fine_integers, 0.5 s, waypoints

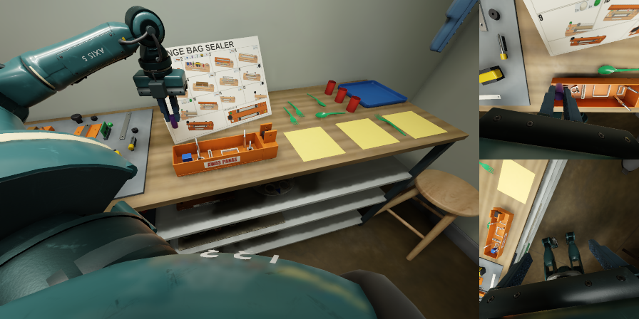R 412 -65 384, 0 0 -100, 0 -100 0, 110. L 356 455 149, 0 1 -100, 60 -80 0, 16. Base. Head 34 46. Camera 96 46 433, 57 39 -72, 57 -82 0
41154,-6528,38424,31408,-3,-2,11000,35627,45520,14856,-29767,-9852,-92,1635,0,0,0,6009,7997

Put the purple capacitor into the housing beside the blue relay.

41146,-6534,38430,31416,-2,-1,11000,35881,37792,13449,-28549,-13075,28,0,-5,-11,1,6004,7992
